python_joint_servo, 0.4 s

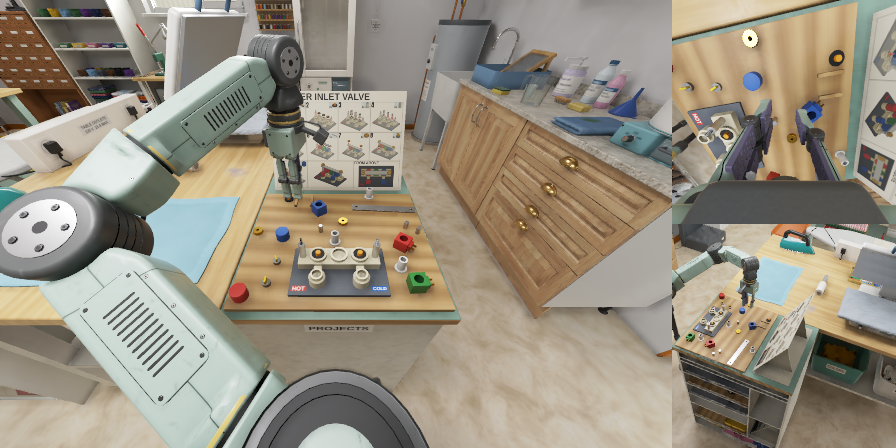R joints -62 110 69 93 68 109 63, 695 97 133, 0 0 -100, 98 -19 0, 30. Torso joints 560. Base. Head 0 43. Camera 239 0 435, 73 0 -68, 0 -100 0
arm.servo_j([-1.085, 1.912, 1.200, 1.625, 1.183, 1.900, 1.093])
arm.gripper.move(0.030)
torso.move(0.560)
base.move(0.000, 0.000, 0.000)
head.move(-0.002, 0.750)

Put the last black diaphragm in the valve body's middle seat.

arm.servo_j([-0.950, 1.848, 1.323, 1.363, 1.341, 1.861, 1.396])
head.move(-0.003, 0.750)
